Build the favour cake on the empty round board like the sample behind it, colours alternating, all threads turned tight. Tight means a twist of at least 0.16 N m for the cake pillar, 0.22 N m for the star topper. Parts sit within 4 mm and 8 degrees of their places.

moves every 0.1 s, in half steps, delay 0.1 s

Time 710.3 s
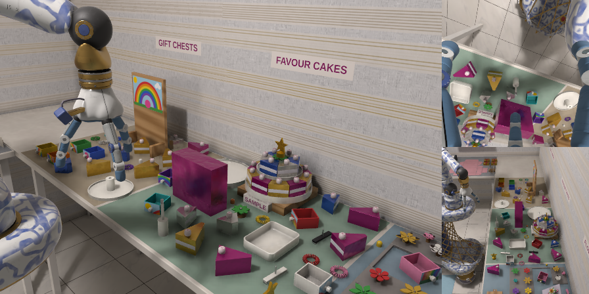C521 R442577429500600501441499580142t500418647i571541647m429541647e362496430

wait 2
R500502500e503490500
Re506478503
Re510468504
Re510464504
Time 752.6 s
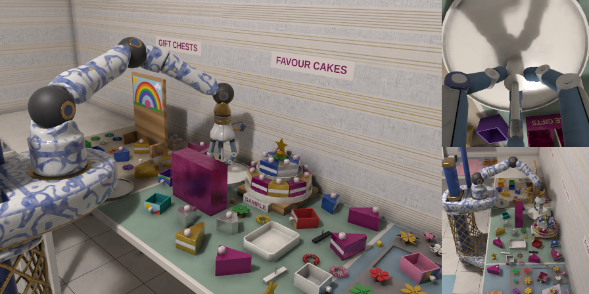C521 R504639574500600500499500400022t500480644i516510645m485509644e430543564

R501506501500546500500i475483482
R501504501500548500500
R503504503499546501500m522484484e496518507
R503504503499528501500i473486482m521484485
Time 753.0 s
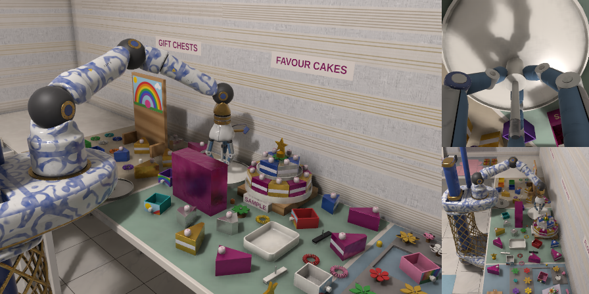C521 R503639574500600500466500406021t500480644i518508645m487511643e429545565

R504504501500510500500
Rm519482485
Ri471487482
R504504501500504500500
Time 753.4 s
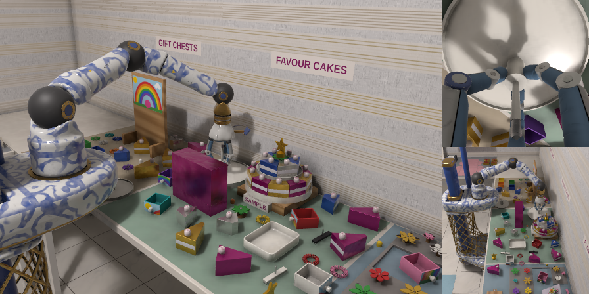C521 R503639574500600500462500407021t500481644i518509645m488511643e429546565

R504504501500518500500
R503504500500532500500i471487481m519481485
R503504500500540500500
R503504500500540500500i470488482m518480485
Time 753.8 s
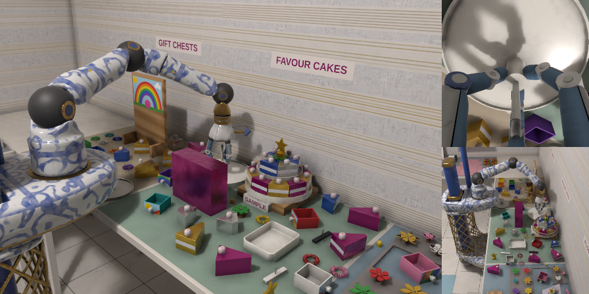C521 R503639574500600500449500414021t500481644i518509645m488511643e429546565

R504504498500526500500
Ri469490481
hold
Ri468491481m517478485
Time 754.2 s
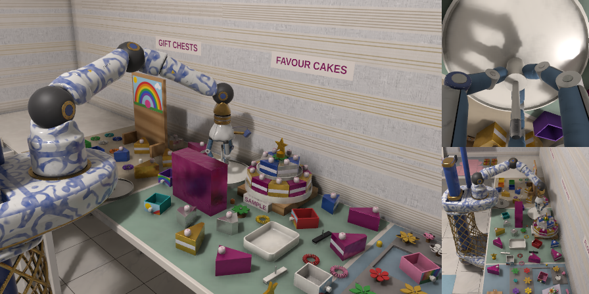C521 R503639574500600500437500423022t500481644i519508644m488512643e429547566

hold
R503504500500506500500
R503504500500512500500t501518491i468492481m517477484
hold
hold
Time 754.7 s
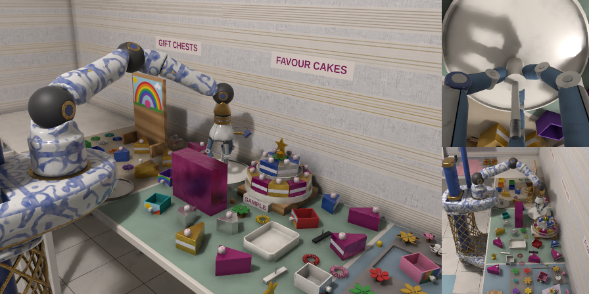C521 R503639574500600500433500426022t500481644i518508644m488512643e429547566

Rt501518491i468493481m516475484
hold
R503504500500502500500t501518491i467494481
R503506500500510500500
R503506500500516500500t501518491i467495481m515474484
R503504500500512500500
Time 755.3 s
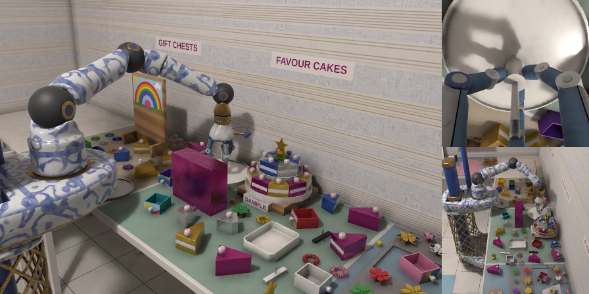C521 R503640574500600500429500429021t500480644i518507644m488512644e429547566

Rt501518490i467496481m515473483
hold
Rt501519490i467497481m514472483
hold
R501504501500490500500t501519491i467497481m514471483
R501502501500478500500t501514493i474494486m513478487
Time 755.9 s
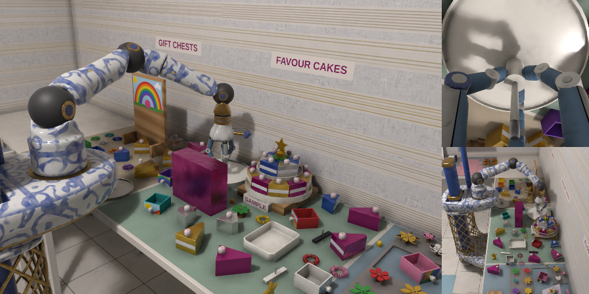C521 R503640574500600500430500428021t500480644i517509644m487512644e429547566

R501500501500484500500t500505498i491498497m505493497
R501498501t500499500i502498500m501501500
Rt500499500i502499500m500501500
Rt500498500i502499500m499500500
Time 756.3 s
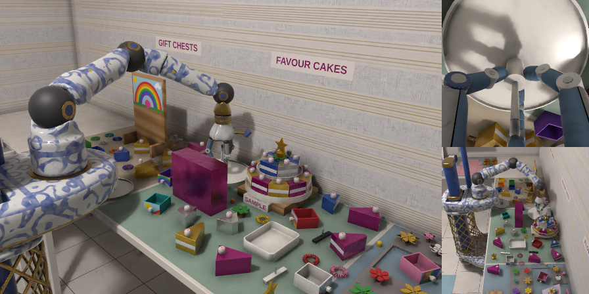C521 R504639574500600500435500424025t500479645i518510645m486513644e429546565

Ri502499499m499500499
Rt500497500i503500499m498500499
Rt500499499i502500499
R501496499m498500500
R501478499t500500501e496496502
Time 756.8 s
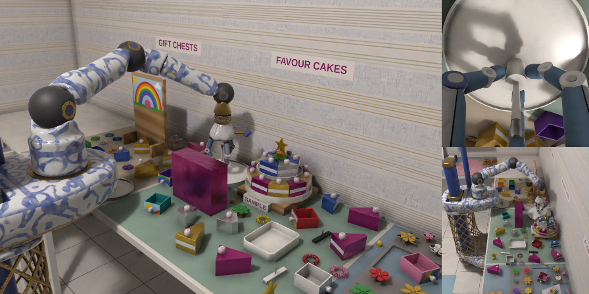C521 R504639574500600500435500424030t500476645i521510644m484514644e429546565

R500452500t500497502i502502502m495501502
R497422500499498501500m495501502
R497402500500494500500t500499501i501502502m496498502
R483414500500476500500t500501500i498500499m500497500
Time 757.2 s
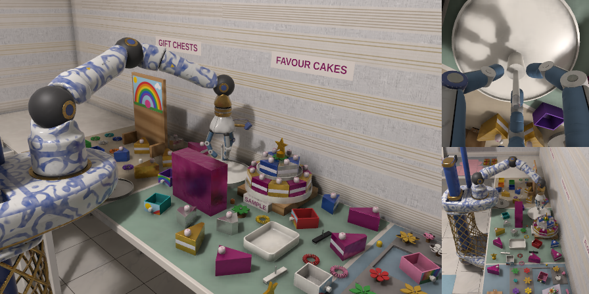C521 R504630574500600500436500423035t500474646i523512646m480514645e427542565

R467436499501456499500t500510497i487493495m511492496
R455470501500440497500t500500501i499500500m499500500e456458497
R451494502500432497500t500508497i490495496m509495496e455466498
R448508503500430497500t500497502i504503503m495503503e459468497
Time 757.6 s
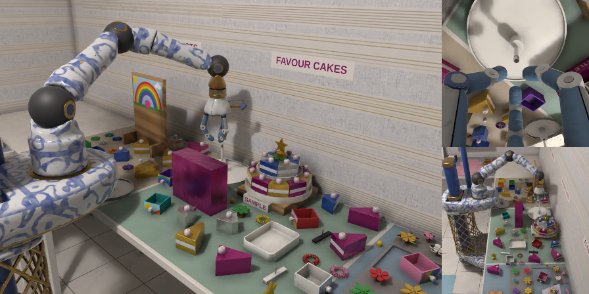C521 R497616574502600501465502406025t500478645i517510644m483510644e418529563

R446508501500430497500t500497501e460464492
R448506500500430497500i506503503e462464488
R449508501498430496500m498501501
R449508501498430496500
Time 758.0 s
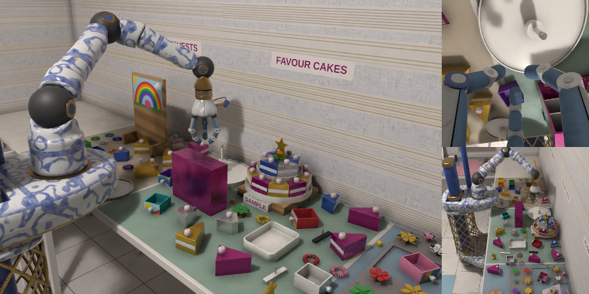C521 R487618574503600503509502400030t500477646i519511646m480512647e411523561

R448506503498430496500
R449506501498430496500
R449506501498430496500
R448506503497430494500e473468477
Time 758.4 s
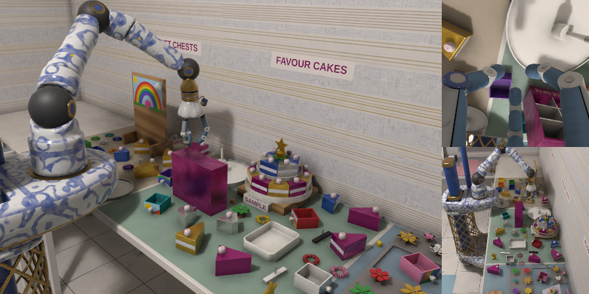C521 R477619575506600504557500418032t500476646i521512647m479512647e405515557

R448506503498430493500e474470475
R448508503497430494500
R449508501497430494500
R449506501496430493500
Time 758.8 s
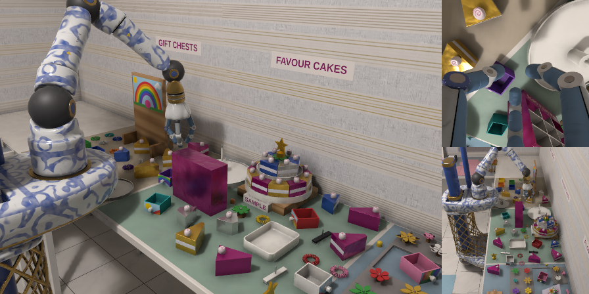C521 R466621575508599506590495456032t500476646i521512647m479512647e400508551

R450506500496432493500
R449506501496430493500
R448508503496430493500
R445508503496438493500
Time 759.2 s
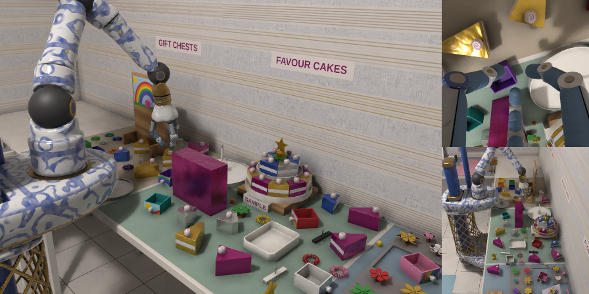C521 R455622575510599508599489506032t500476646i521512647m479512647e397502544

R441512501496448493500
R446514501496468496500
R459512499499486499500
R477508500
